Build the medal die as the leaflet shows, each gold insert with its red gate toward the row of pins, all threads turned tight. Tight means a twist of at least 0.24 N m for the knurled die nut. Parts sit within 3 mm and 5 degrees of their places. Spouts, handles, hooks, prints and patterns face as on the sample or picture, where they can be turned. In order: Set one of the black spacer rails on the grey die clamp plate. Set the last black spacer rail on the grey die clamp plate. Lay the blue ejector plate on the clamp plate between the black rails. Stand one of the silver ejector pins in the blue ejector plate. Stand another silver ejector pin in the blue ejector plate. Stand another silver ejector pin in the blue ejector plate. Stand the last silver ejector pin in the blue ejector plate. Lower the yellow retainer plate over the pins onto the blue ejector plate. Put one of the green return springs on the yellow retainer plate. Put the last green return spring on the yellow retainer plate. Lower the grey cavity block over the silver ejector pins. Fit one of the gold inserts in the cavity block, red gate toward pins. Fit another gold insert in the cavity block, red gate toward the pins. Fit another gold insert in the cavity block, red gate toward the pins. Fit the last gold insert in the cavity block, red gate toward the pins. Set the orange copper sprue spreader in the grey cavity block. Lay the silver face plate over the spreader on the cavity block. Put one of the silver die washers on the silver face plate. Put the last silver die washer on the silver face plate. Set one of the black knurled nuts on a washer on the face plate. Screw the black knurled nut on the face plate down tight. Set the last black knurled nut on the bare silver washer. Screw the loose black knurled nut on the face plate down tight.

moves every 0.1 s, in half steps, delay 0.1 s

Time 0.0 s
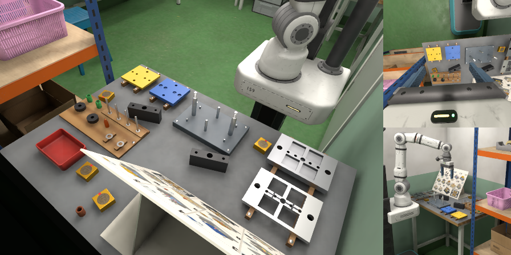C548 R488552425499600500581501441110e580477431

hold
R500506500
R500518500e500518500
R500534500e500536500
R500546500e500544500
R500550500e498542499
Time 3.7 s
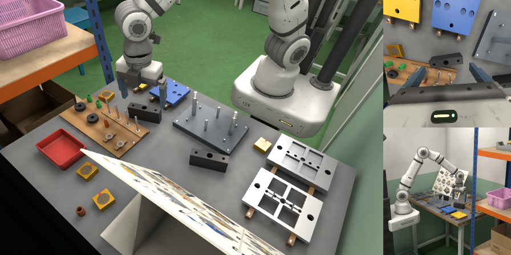C548 R471617382500600500595500470110e543506413

R500500500
R498510501500496500500
R497528503500490500500
R497540505499488502500
R497540503499492502500
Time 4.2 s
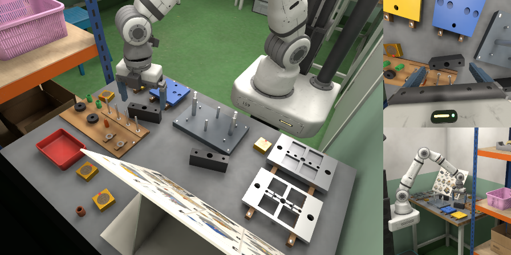C548 R471621382499600500597500474110e541507412

R499538502
R500536500
R500528500
hold
hold
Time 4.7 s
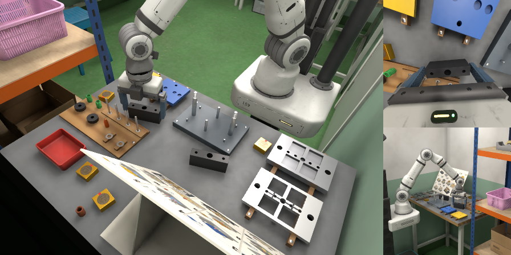C548 R471630383499600500597501476110e536510410

R500498500500500500460
R500500500500500500460
R500500500500500500460
R500500500500500500460
R498500499500500500490
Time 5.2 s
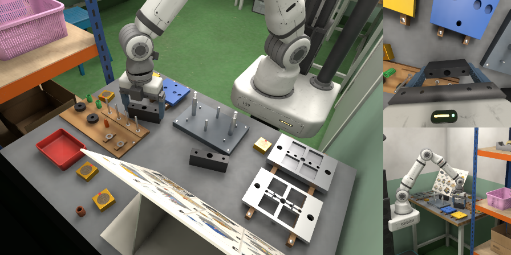C548 R471630383499600500597501476100e536510410

R498500499500500500490
R498500499500500500490
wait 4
R500484500
R502468501500506500500
R504456501500522500500
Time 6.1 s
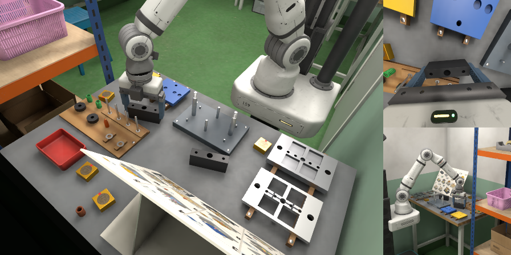C548 R471629383499600500597500476100e537510410

R510448501500540500500
R516446500499552502500
R526446503499556502500
R536450503500562500500
R545454501501566498500
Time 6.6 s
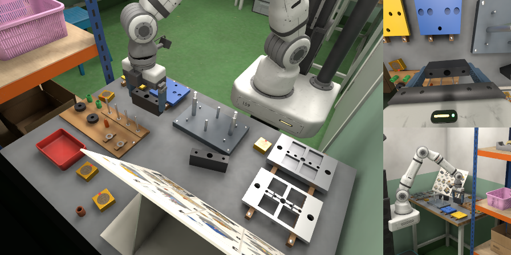C548 R474617383499600500582501442100e545504414

R551458501500568500500
R555462502500570500500
R555462504498570499500
R555462502498570499500
R555464502500570500500
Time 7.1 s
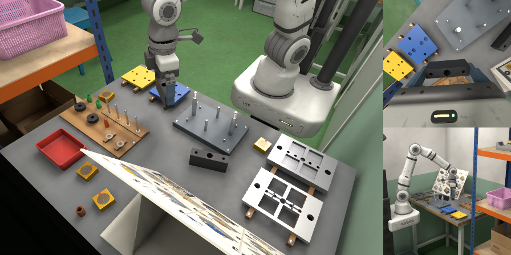C548 R488607383499600500530500405100e560498419

R555464502501570498500
R555462502500570500500
R555464504500568500500
R549470502500560500500
R537480501500548500500
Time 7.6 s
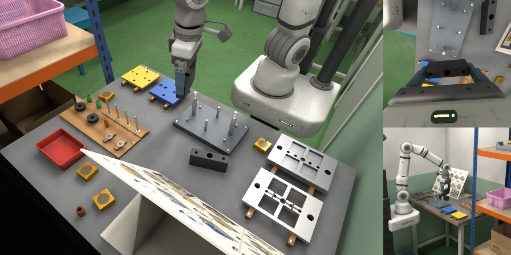C548 R503598384499600500466499406100e575495425

R522496502500532500500
R510508501498518499500
R502508501
R500500500501502498500
hold
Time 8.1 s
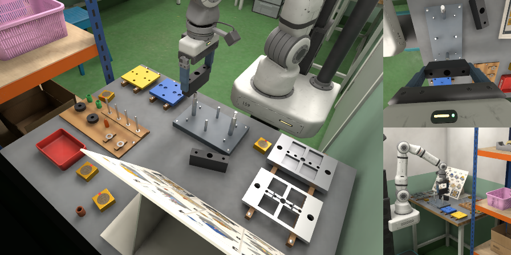C548 R509598384499600499442499419100e579494428

hold
R501506498
R501516498
R501520498
R502518501
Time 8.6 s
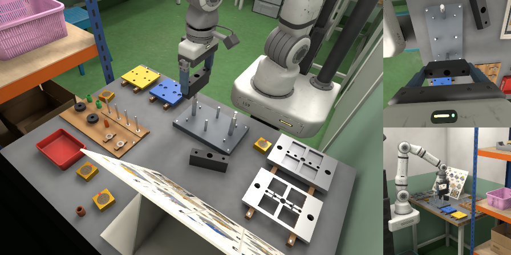C548 R509600384500600500441500419100e577495426

R502526501
R500534500
R500540500
R500544500
R500546500
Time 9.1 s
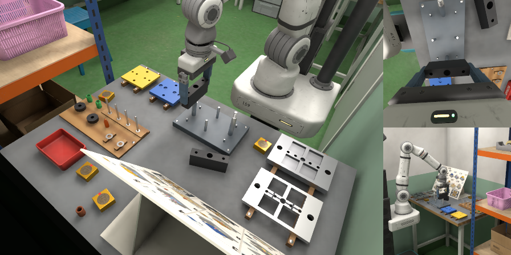C548 R509610384500600500442500419100e573495423

R499546502
R499538502
R499530502
R500524500
R500518500
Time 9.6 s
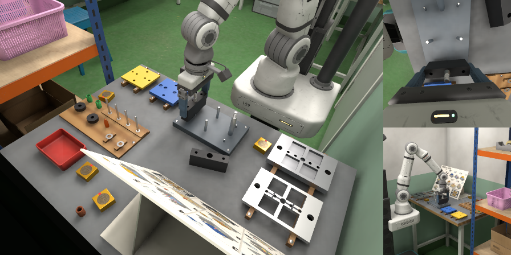C548 R509622383500600499442499419100e565497418

hold
R502498501
hold
hold
R500502500499500502510
R500502500499500502508
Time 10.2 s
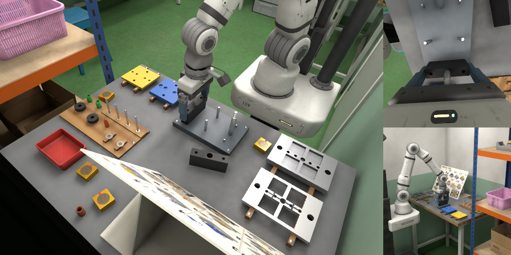C548 R509625383499600500442499419100e563498417

R500502500500500500500
hold
hold
hold
R500480500
R500460500500502500500
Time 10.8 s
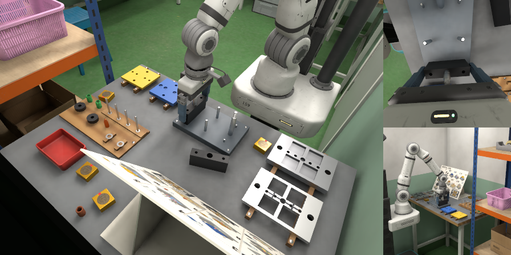C548 R509625383499600500442499419108e563498417

R503452497500506500500
R504456486500514500500
R508472461500530500500
R513488433500544500500
R519496410501558498500
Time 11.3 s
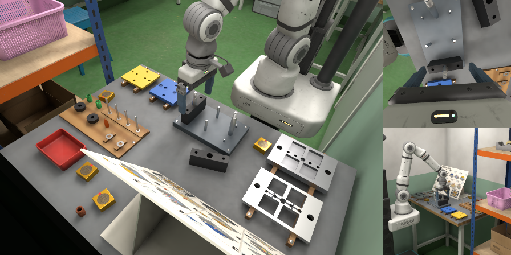C548 R510615379499600499432499427108e569496420

R521498396500566500500
R523498390500568500500
R523498390498568499500
R520500400498564499500
R518500414498556499500
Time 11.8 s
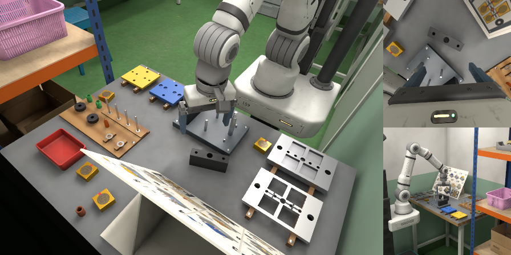C548 R515614352499600500403499477108e565499408

R513508441498540499500
R506516469498524499500
R502512486498512499500
hold
hold
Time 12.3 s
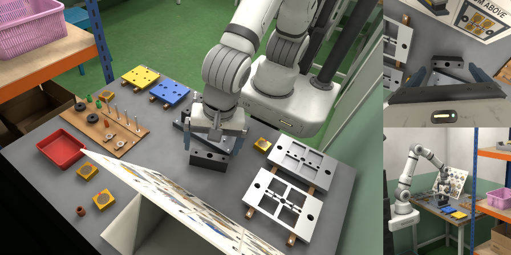C548 R518617338500600500401500510108e563502399

R499500502
R499502502
R501512504500508500500
R502524507500516500500
R500532506500518500500
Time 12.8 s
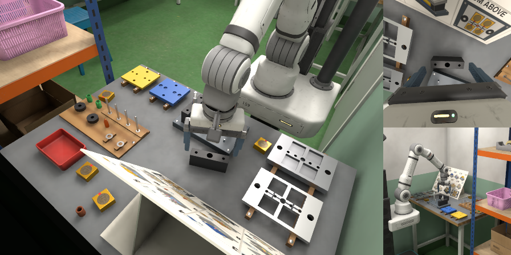C548 R518618338500600499401500513108e562503399

R500534506500516500500
R501532504
R499528502
R500528500
R500526500
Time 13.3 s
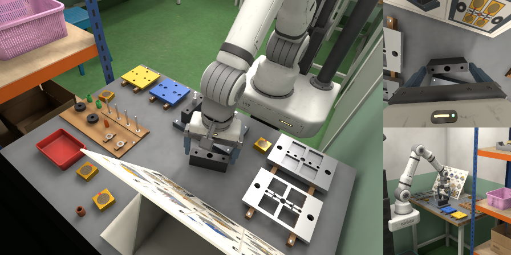C548 R518626340500600499403500523108e560505395

R502514501
hold
R500500500
R500500500500502500460
R500500500502502501460
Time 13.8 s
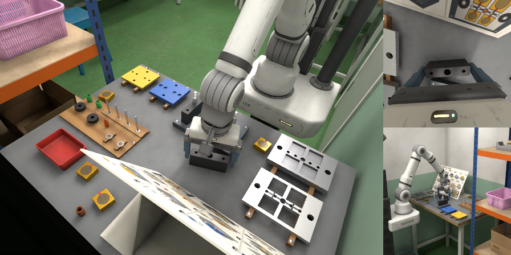C548 R519630340500600499403500523108e558506394

R500498500500500500460
R500500500500500500460
R500500500500500500490
R500500500500500500490
R500500500500500500490
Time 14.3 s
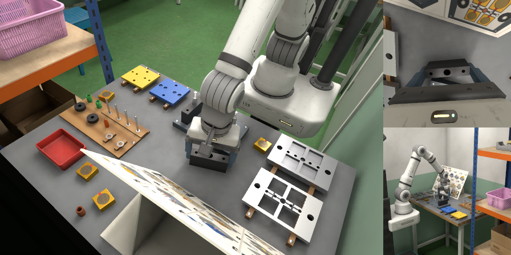C548 R518630340499600500403500524100e558506393

hold
hold
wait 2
R500478500
R500456500
R500434500
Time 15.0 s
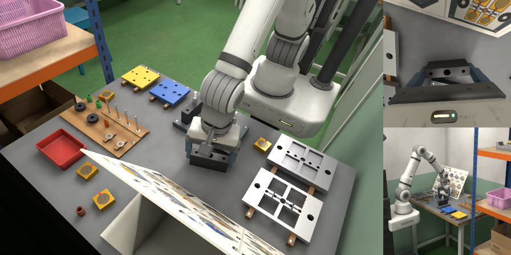C548 R518629340500600500403500524100e559506394

R501424502498496501500
R503428505499480502500
R507438512500462500500
R517440523500446500500
R525438538500436500500
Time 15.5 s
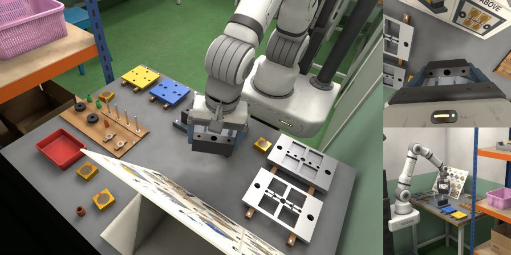C548 R519612341499600500400499509100e565500403

R536444551500430500500
R541458558500430500500
R543468563500430500500
R543474563500432500500
R537480555500442500500
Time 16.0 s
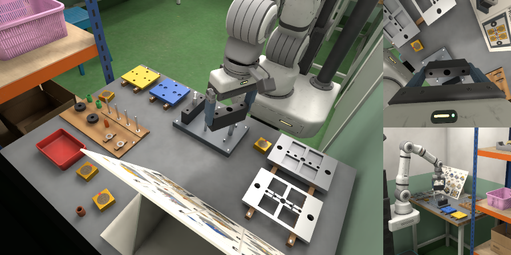C548 R529600354499600499415499448100e578495420

R530486545502452501500
R518500527502468501500
R509512513500482500500
R501510502
hold
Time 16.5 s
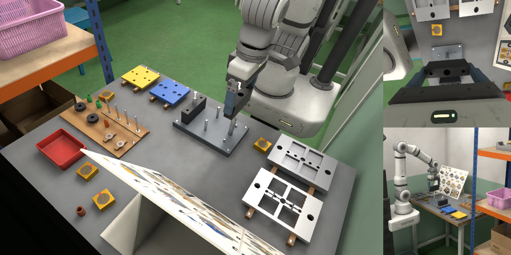C548 R536599364499600499441499419100e584494430

R500496500
hold
hold
R500504500
R500512500
R500520500
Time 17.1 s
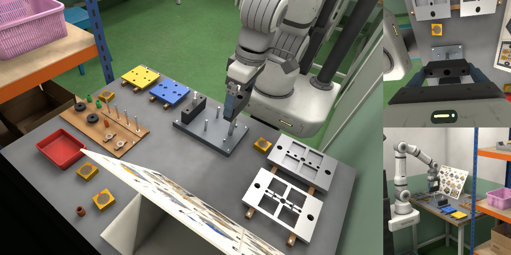C548 R535601364499600499441499419100e584494429

R500522500
R500530500
R502538501
R502540501
R500540500
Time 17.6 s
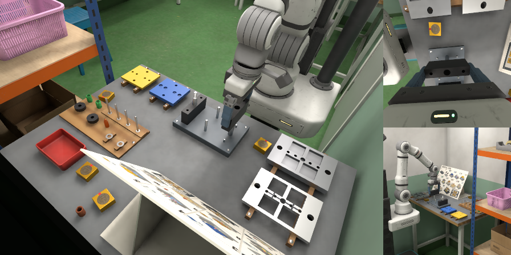C548 R536611364499600499441499419100e581494424

R499540502
R499540502
R501532502
R502522501
R502516501
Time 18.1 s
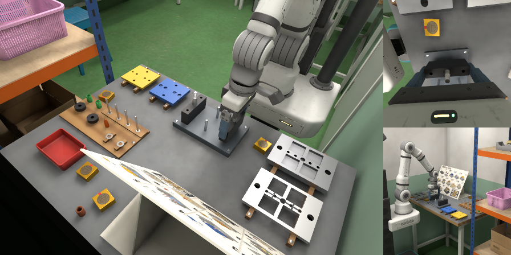C548 R535622364499600499441499419100e575496417

R499514502
R499506502
hold
R500498500500500500500
hold
R500496500
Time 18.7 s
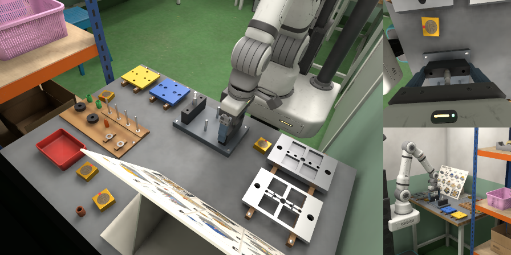C548 R535625364499600500441499419100e573496414

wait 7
R500496500500500500510
R500500500500500500508
hold
hold
hold
hold
